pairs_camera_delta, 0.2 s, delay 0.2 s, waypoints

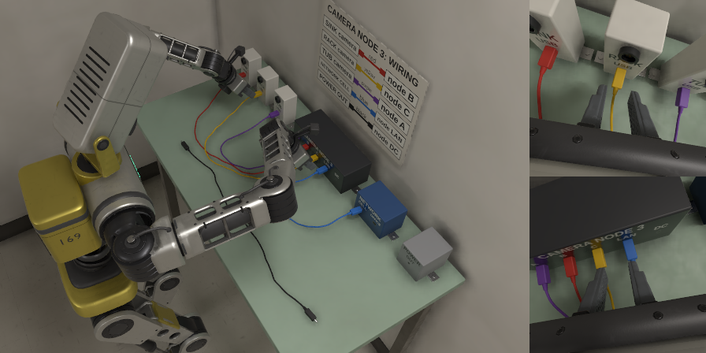R 125 -44 1510, 49 33 81, 46 70 -56, 30. L -54 -279 1701, 48 24 84, 58 64 -51, 30. Base. Camera 1222, 1 -63 -78

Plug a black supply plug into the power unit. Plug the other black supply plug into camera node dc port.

R: position x=-6 y=+33 z=-36 rotation rx=+0.0 ry=+4.4 rz=+5.4 | L: position x=-23 y=+11 z=-19 rotation rx=-0.5 ry=-5.0 rz=-6.2 | base forward=+0 left=+0 turn_left=+0.0
